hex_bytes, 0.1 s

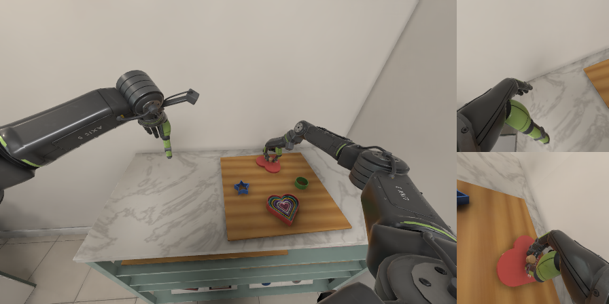R 209 542 611, 0 100 0, -81 0 59, 14, tips 15 31 124, 24 59 125, 6 60 125, -10 40 62, -21 40 56. L -194 310 423, 0 100 0, 37 0 -93, 96, tips 15 12 123, 21 -106 124, 4 -106 125, -13 -107 122, -28 -104 102. Base. Camera 582, 0 63 78, 100 0 0

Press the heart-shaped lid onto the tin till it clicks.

800800800800800800FFF8008008008008008008008008008017FF7EA7F88017EC800800800800800800000800800800800800800800800800800800800800800800800800800
